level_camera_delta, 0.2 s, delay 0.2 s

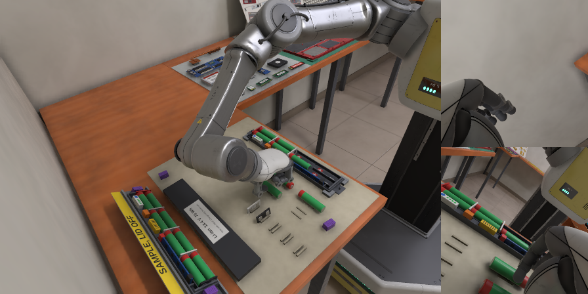R 75 505 431, 12 99 9, 82 -15 55, 14, tips 16 29 122, 18 72 123, 7 47 80, -11 44 71. L 340 224 59, 0 100 0, 79 0 61, 104, tips 9 10 133, 25 -112 135, 6 -113 135, -11 -113 131. Base. Camera 530, -6 65 75, 100 10 0

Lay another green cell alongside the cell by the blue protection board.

R500514503499500501501t500500500m500500499r500500500 L500500500 B500500500
